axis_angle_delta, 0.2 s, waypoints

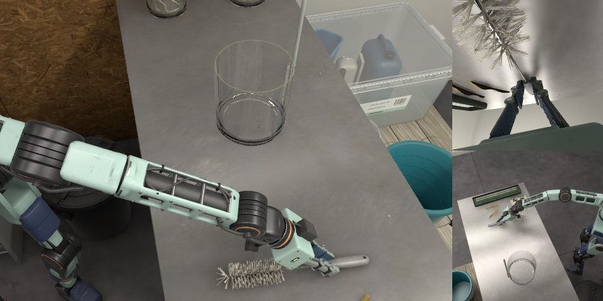R 827 316 26, 54 36 -76, -64 76 -10, 21. Camera 847 -155 926, -32 54 -78, 86 51 1

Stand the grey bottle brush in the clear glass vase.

position: 0.1 -0.1 0.0; rotation: -0.11 -0.95 -0.30 0.2; gripper: 0.0
